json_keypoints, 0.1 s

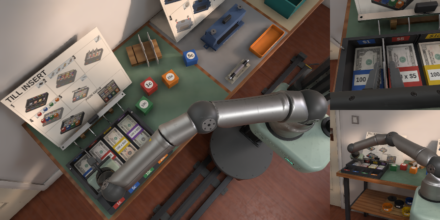R 682 -425 45, 1 -68 -74, -100 -1 0, 18. Base. Camera 590 -143 1038, -24 -23 -94, -70 71 1
{"arm": {"points": [681.7, -344.1, 132.9, 701.5, -425.2, 44.6, 663.2, -425.4, 44.6]}, "base": [0.0, 0.0, 0.000]}

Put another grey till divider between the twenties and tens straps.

{"arm": {"points": [681.6, -344.2, 140.0, 701.5, -425.2, 51.6, 663.2, -425.5, 51.6]}}
